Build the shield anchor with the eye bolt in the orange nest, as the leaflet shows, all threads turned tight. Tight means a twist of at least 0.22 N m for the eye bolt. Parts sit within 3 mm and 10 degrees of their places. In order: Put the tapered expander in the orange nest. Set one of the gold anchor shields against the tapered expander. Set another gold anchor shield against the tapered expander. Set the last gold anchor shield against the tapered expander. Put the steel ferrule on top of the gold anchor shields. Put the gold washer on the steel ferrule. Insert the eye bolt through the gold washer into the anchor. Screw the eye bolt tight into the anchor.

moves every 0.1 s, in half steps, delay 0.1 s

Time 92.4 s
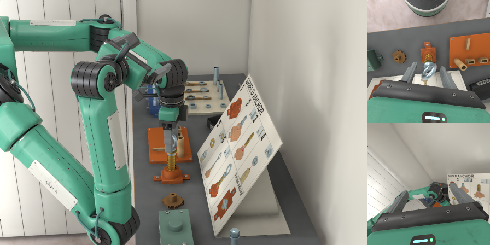C526 R478619586545507589580542456110e457707542 L491706631500600501498499600060e437651708

L497498501498388499500
L497498501500388500500
L497498501500386500500
L497498501500388500500
L497496501500388500500e500514496
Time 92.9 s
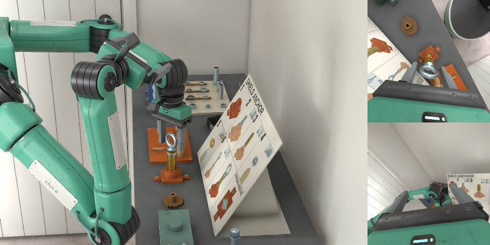C526 R478619586545506589580542456110e457707542 L491706631500600500412500547060e437652708

L497496501500386500500
L497498501500386500500
L497498501500388500500
L496498500500388500500
L497498501500388500500
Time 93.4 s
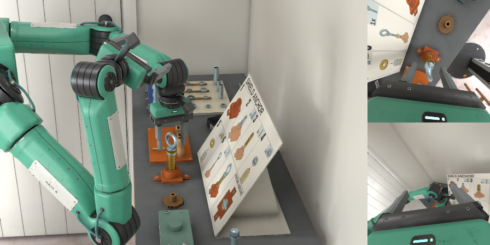C526 R478619586545506589580542456110e457707542 L491706631500600500416500446060e437655707

L497498501500388500500
L497498501500388500500
L497498501500386500500
L497498501500386500500e500514494
L497498501500386500500
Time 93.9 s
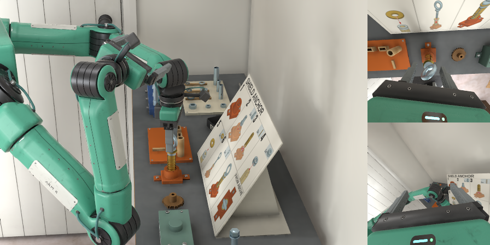C526 R478619586545506589580542456110e457707542 L491706631500600500507500400060e437657707

L497498501500388500500
L497496501500388500500
L497498501500388500500e498518493
L497498501500388500500
L497498501500388500500
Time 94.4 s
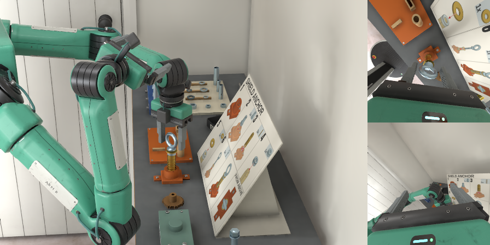C526 R478619586545506589580542456110e457707542 L491706631500600500591500458060e436661707

L497498501500396500500
L497498501500418500500
L497498501500444500460
L497498501500472500460
L497498501500492500460
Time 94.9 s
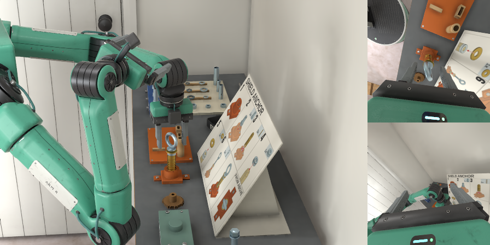C526 R478619586545506589580542456110e457707542 L491706631500600500595499532050e436663706

L497498501500500500461
hold
L497498501
hold
hold
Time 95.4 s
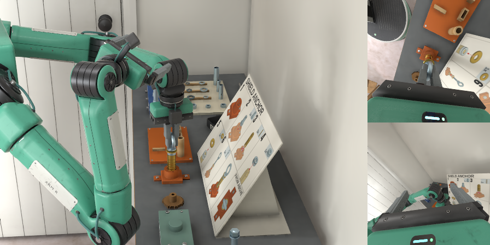C526 R478619586545506589580542456110e457707542 L490706630500600500594500533010e436663706

L497498501500518500500
L497498501501542498500
L497498501501572498500
L497498501500596500500
L499498502500608500500
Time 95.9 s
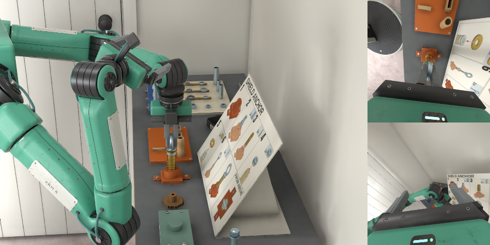C526 R478619586545506589580542456110e457707542 L490706630500600500599500483010e436660706

L497498501501610498500
L497498501499612497500
L497498501499612497500e499498502
L499498502501612498500
L499500502501614498500
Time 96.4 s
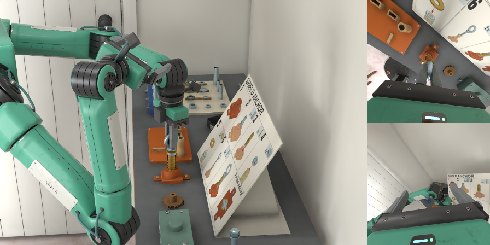C526 R478619586545507589580542456110e457707542 L490706631500600500534500406010e437658707

L499500502501614498500
L497500501499612497500
L498500499499614497500
L498500499501614498500
L500500500500614500500
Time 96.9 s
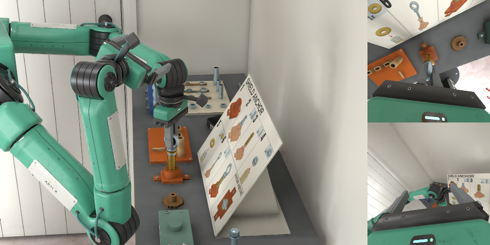C526 R478619586545507589580542456110e457707542 L490706631500600501434501425010e437654707

L498500499500614500500
L498500499499612497500
L498500499498612499500e501502498
L498500499498612499500
L498500499498614499500
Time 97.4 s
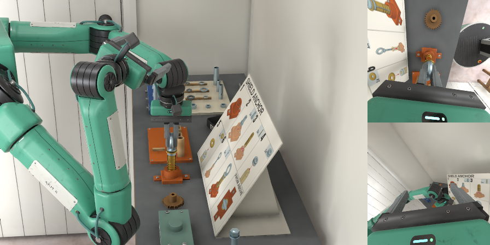C526 R478619586545506589580542456110e458707541 L491706631500600501403500522010e437653708

L498500499498614499500
L496500499498614499500
L496500500498612499500
L496500500498612499500
L496500499500614500500
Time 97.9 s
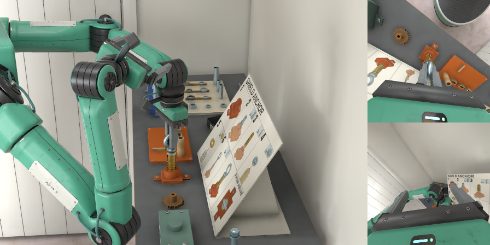C526 R478619586545506589580542456110e458707541 L491706631500600500473500596010e437651708

L498500499500612500500
L497500501500612500500
L497500501498606499500
L497500501500580500500
L497500501500554500500
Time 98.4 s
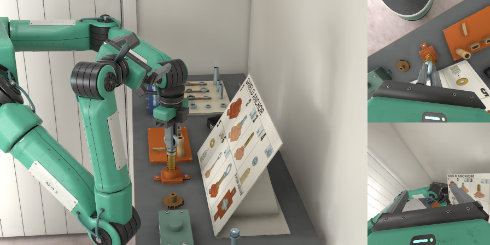C526 R478619586545506589580542456110e458707541 L491706631500600500563500578010e437650708

L497500501500528500500
hold
L497500501500502500500
hold
hold
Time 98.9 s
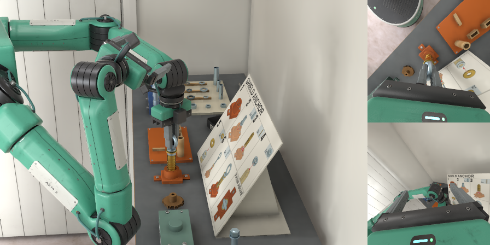C526 R478619586545506589580542456110e458707541 L491706631500600500573500568010e437650708

L497500501498498499540
L497500501498498499540
L497500501500498500540
L497498501500500500527
hold
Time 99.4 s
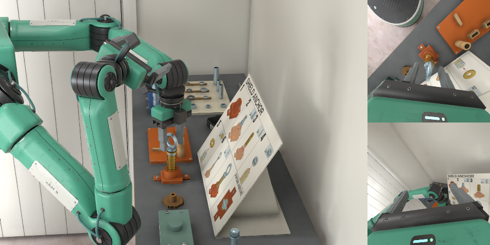C526 R478619586545506589580542456110e458707541 L491706630500600500573500569060e437650708

hold
L497498501500496500500
L497498501500480500500
L497498501500458500500
L497498501500430500500e498510499
L497498501500406500500
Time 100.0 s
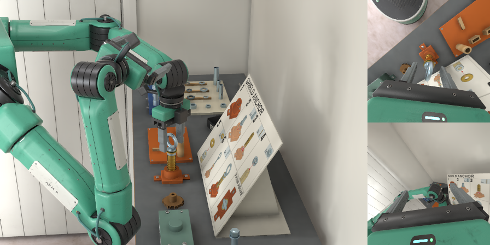C526 R478619586545506589580542456110e457707541 L491706631500600500555500583060e437651708

L497498501500392500500
L497498501500388500500
L497498501500388500500
L497498501500386500500
L497498501500386500500
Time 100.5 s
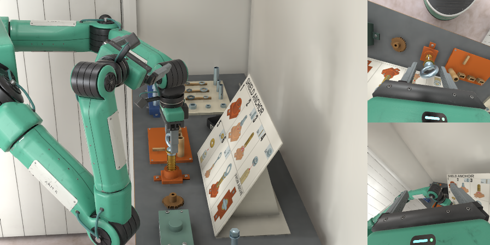C526 R478619586545506589580542456110e457707542 L491706631500600500458500591060e437652708

L497498501500388500500e499512497
L497498501500388500500
L497496501500388500500
L496496500500388500500
L496498500500386500500
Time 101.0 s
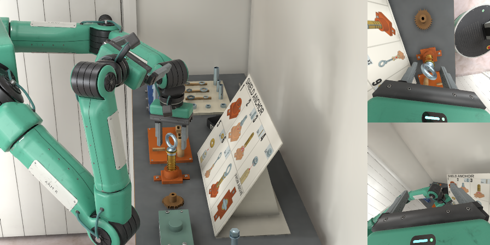C526 R478619586545506589580542456110e457707542 L491706631500600500400500507060e437653708

L497498501500386500500
L497498501500388500500
L497498501500388500500e500514496
L497498501500388500500
L497498501500388500500
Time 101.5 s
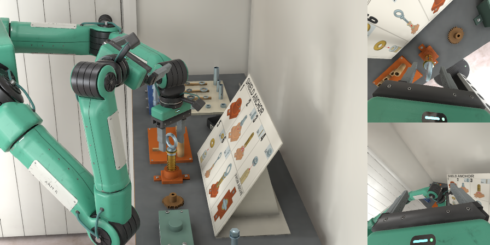C526 R478619586545506589580542456110e457707542 L490706631500600500447500415060e437656707

L497496501500388500500
L497498501500388500500
L497498501500388500500
L497498501500388500500e498518495
L497498501500388500500
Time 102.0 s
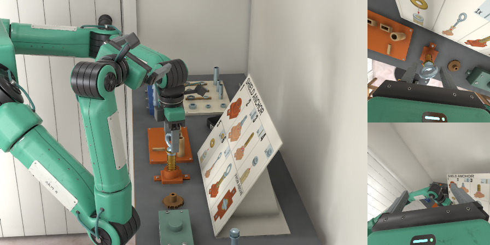C526 R478619586545506589580542456110e457707542 L491706631500600500548500412060e437658707

L497498501500386500500
L497498501500388500500
L497498501500388500500
L497498501500394500500
L497498501500418500500
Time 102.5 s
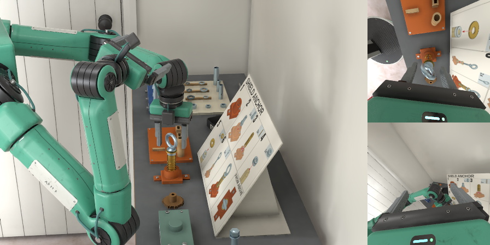C526 R478619586545506589580542456110e457707542 L490706631501600500600499499060e436662707

L497498501500446500460
L497498501500472500460
L497498501500490500460
L497498501500500500465
hold
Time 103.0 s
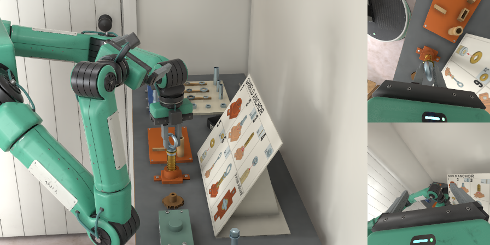C526 R478619586545506589580542456110e457707542 L490706631501600500594499534010e436662706

L497498501500500500500
hold
hold
L497498501500520500500
L497498501500542500500
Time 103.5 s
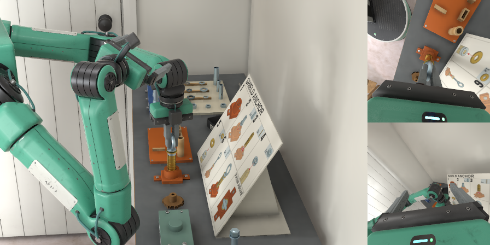C526 R478619586545506589580542456110e457707542 L490706630500600500595500532010e436662706

L497498501500572500500
L497498501501596498500
L497498501501608498500
L497498501501612498500
L499498502500612500500e501494498
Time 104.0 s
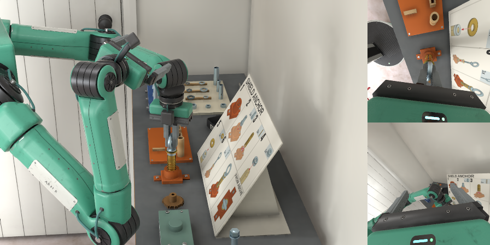C526 R478619586545506589580542456110e457707542 L490706631500600500589500454010e437659707

L499498502500614500500
L497498501499614497500
L497500501499614497500
L497500501501612498500
L498500499501612498500
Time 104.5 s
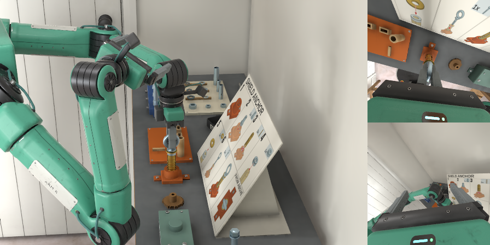C526 R478619586545506589580542456110e457707542 L490706631500600500501500400010e437656707

L498500499499612497500
L497500501498614499500
L497500501498614499500
L498500499498614499500e501500496
L498500499500612500500
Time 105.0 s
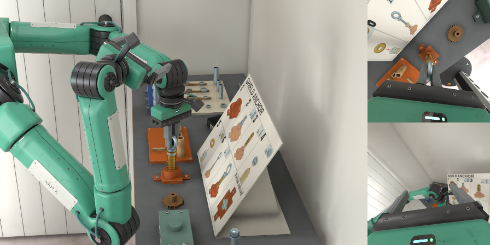C526 R478619586545506589580542456110e457707542 L490706631500600500413500450010e437654708

L498500499498612499500
L497500501498614499500
L497500501498614499500
L498500499498612499500
L498500499500614500500
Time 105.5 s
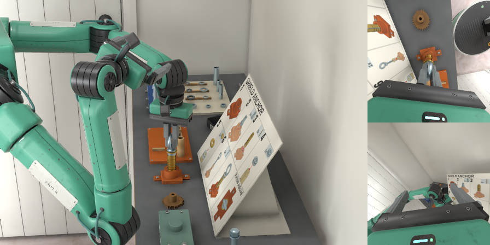C526 R478619586545506589580542456110e457707542 L491706631500600500414500552010e437652708

L498500499500614500500
L497500501498612499500
L497500501498612499500
L497500501500612500500
L498500499500610500500
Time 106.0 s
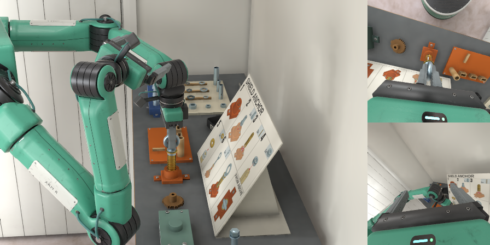C526 R478619586545506589580542456110e457707542 L491706631500600500504500600010e437650708

L497500501500606500500e498510499
L497500501500582500500
L497500501498554499500
L497500501500528500500
hold
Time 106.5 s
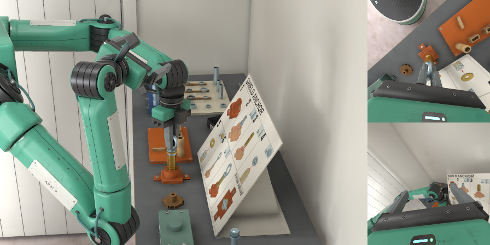C526 R478619586545507589580542456110e457707542 L491706631500600500571500570010e437651708

hold
L497500501500500500540
L497500501500500500540
L497500501500498500540
L496498500498498499527
